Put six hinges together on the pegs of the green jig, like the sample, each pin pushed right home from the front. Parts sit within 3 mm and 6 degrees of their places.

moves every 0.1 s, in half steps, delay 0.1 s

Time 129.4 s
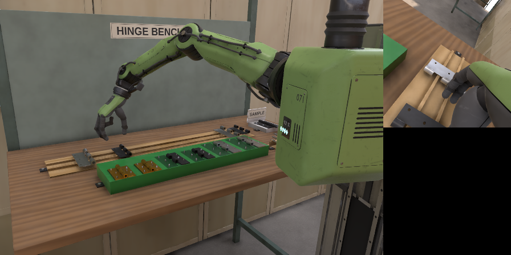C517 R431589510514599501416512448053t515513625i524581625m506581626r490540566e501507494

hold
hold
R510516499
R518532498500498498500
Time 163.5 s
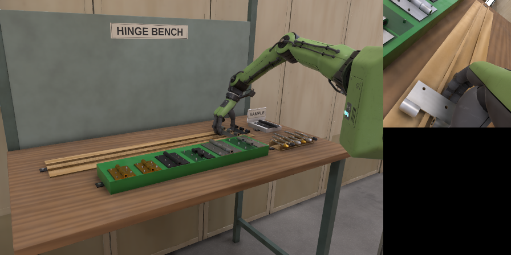C517 R539603571512599504415512449049t515514624i524579625m506579625r490541557e592512541

R491470495492502497500
R480464487494502497500
R470458486496502499500r500501499
R464454485496504501500
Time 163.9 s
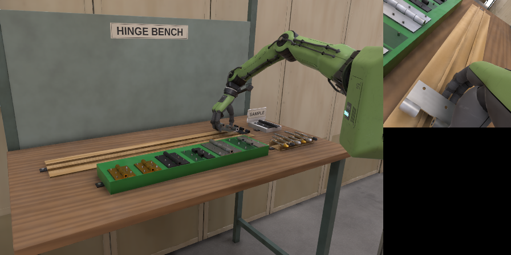C517 R535596570514599499415512449049t515514624i524579625m506579625r490542556e590510540

R458450484498506502500
R455452478498508502500
R448460467500510502500
R449476459500510502500
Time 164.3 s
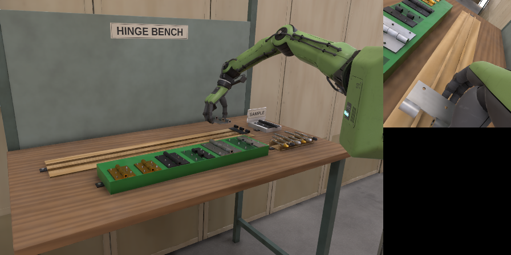C517 R526587565512599497412510454049t515514624i524579625m506579625r490543556e586504537

R452490453502510502500
R458500452501512504500
R462506451501512504500
R468508449503510504500
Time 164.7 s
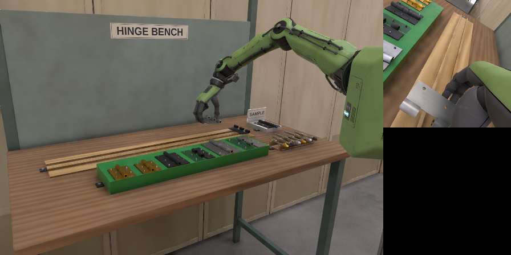C517 R517587555510599497408509461049t515514624i524579625m506579625r490543556e584500535

R472510450503510504500
R481508461501508504500
hold
hold
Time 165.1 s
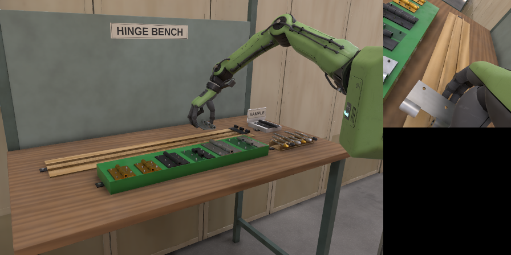C517 R512589548508600498406507466049t515514624i524579625m506579625r490543556e583497533

hold
hold
B499500501
B493500504
